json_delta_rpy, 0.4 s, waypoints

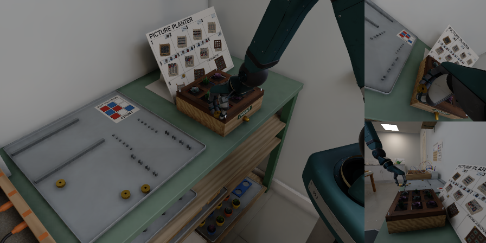R 186 -459 126, 0 0 -100, 23 -97 0, 19, tips 15 30 124, 24 64 126, 6 64 125. Base. Camera 502 236 730, -20 -73 -65, -96 27 -1

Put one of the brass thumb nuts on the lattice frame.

{"arm": {"position": {"x": -37.3, "y": -14.4, "z": 0.0}, "rotation": {"roll": 0.1, "pitch": 0.5, "yaw": -4.0}, "grip": 0.05, "thumb": {"thumb_x": 1.0, "thumb_y": 8.0, "thumb_z": -2.0}, "index": {"index_x": -1.0, "index_y": -5.0, "index_z": -2.0}, "middle": {"middle_x": 0.4, "middle_y": -3.9, "middle_z": -1.5}}}
